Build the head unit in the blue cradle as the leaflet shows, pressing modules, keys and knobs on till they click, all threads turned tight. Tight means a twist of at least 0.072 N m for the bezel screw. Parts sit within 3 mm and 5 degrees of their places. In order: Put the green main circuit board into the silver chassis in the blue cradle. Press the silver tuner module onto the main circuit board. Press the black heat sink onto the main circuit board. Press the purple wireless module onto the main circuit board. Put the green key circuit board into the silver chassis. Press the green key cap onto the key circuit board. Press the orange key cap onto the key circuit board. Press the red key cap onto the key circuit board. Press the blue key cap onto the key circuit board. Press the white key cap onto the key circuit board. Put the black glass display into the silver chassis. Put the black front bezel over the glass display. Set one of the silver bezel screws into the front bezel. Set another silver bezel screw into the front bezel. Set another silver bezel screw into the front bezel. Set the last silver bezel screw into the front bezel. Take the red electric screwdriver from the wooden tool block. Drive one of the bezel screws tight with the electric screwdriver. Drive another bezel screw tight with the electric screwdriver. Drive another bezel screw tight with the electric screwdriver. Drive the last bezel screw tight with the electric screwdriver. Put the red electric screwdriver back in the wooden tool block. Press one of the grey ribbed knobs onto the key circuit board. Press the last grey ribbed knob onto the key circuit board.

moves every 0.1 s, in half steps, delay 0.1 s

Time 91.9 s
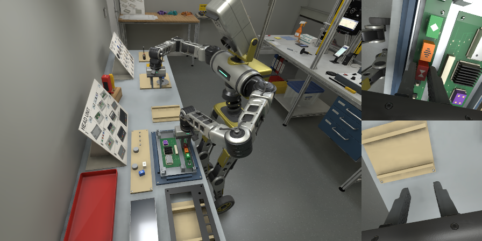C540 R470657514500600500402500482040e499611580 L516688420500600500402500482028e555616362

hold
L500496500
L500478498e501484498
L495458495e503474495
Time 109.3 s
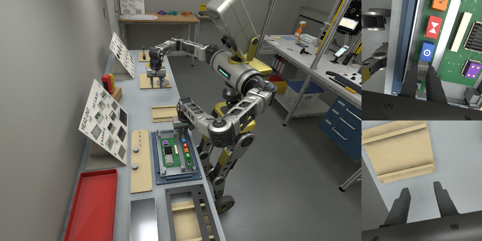C540 R471657514500600500402500482040e499611580 L513688437500600500402500482015e542616373

hold
L500506500500500500513
hold
hold
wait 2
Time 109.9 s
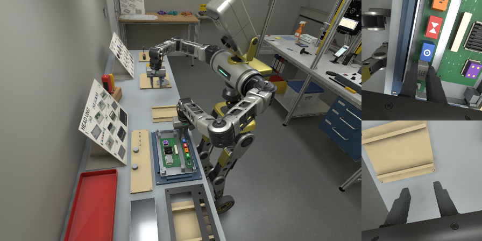C540 R470657514500600500402500482040e499611580 L513688437500600500402500482027e542617373

hold
L500496500
L500484500
L500468500
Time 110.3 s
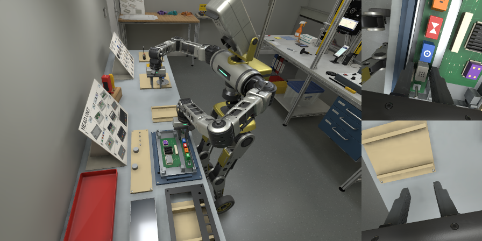C540 R470657514500600500402500482040e499611580 L513688437500600500402500482028e542617373

L500454500
L500448500
L500454498
L500468498
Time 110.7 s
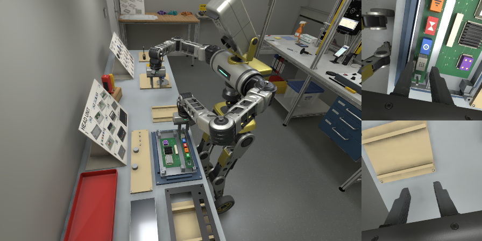C540 R470657514500600500402500482040e499611580 L513679437500600500402500483028e542612372

L500484500
hold
hold
hold
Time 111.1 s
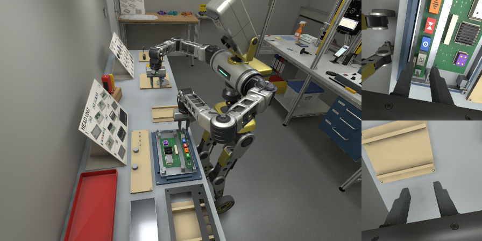C540 R470657514500600500402500482040e499611580 L513674437500600500402500482028e542610372

B502500495
B509500481
L498500500 B518499463
R497502503 L496500501500500498500 B525499450
